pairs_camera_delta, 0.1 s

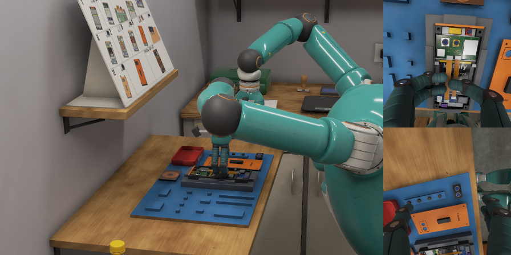R 175 27 1944, 2 95 31, 91 10 -39, 126, tips 0 -75 146, 12 74 147, -12 74 147. L 85 124 1768, 2 95 30, 23 -30 93, 1, tips 0 10 129, 12 -7 130, -12 -8 130. Base. Camera 1602, -2 -95 -30

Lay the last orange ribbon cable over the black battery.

R: position x=+0 y=+0 z=+0 thumb thumb_x=+0 thumb_y=+0 thumb_z=+0 index index_x=+0 index_y=+0 index_z=+0 middle middle_x=+0 middle_y=+0 middle_z=+0 | L: position x=+1 y=+5 z=+1 rotation rx=+0.1 ry=-0.1 rz=+0.2 grip=-1 thumb thumb_x=+0 thumb_y=-1 thumb_z=+0 index index_x=+0 index_y=+1 index_z=-1 middle middle_x=+0 middle_y=+0 middle_z=+0 | base forward=+0 left=+0 turn_left=+0.0
